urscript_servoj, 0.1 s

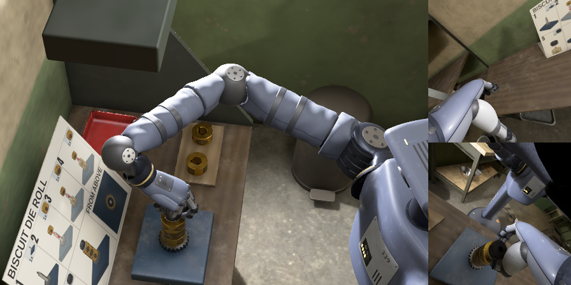R joints 105 40 -101 74 134 -111 -117, 498 -243 174, 0 0 -100, -92 40 0, 38, tips 15 21 124, 24 73 125, 6 74 125, -10 43 56, -22 42 51. L joints 98 60 -63 118 78 -97 54, 489 251 271, 0 0 -100, -100 0 0, 96, tips 15 12 123, 21 -106 124, 4 -106 125, -13 -107 122, -28 -104 102. Torso joints 527. Base. Camera 654 611 1520, -17 -59 -79, -97 24 3
servoj([1.8343, 0.6998, -1.7599, 1.2830, 2.3354, -1.9400, -2.0408]) # right
rq_move(154) # right
set_thumb([0.015, 0.021, 0.124]) # right
set_index([0.024, 0.073, 0.125]) # right
set_middle([0.006, 0.074, 0.125]) # right
set_ring([-0.010, 0.043, 0.056]) # right
set_little([-0.022, 0.042, 0.051]) # right
servoj([1.7060, 1.0505, -1.1075, 2.0616, 1.3580, -1.6959, 0.9396]) # left
rq_move(0) # left
set_thumb([0.015, 0.012, 0.123]) # left
set_index([0.021, -0.106, 0.124]) # left
set_middle([0.004, -0.106, 0.125]) # left
set_ring([-0.013, -0.107, 0.122]) # left
set_little([-0.028, -0.104, 0.102]) # left
set_torso([0.527])
set_base([0.000, 0.000, 0.0000])

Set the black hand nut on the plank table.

servoj([1.8323, 0.6895, -1.7592, 1.2708, 2.3374, -1.9505, -2.0455]) # right
rq_move(194) # right
set_thumb([0.016, 0.052, 0.114]) # right
set_index([0.022, 0.056, 0.121]) # right
set_middle([0.006, 0.058, 0.120]) # right
servoj([1.7049, 1.0518, -1.1074, 2.0604, 1.3586, -1.6941, 0.9379]) # left
set_base([0.000, 0.000, 0.0001])
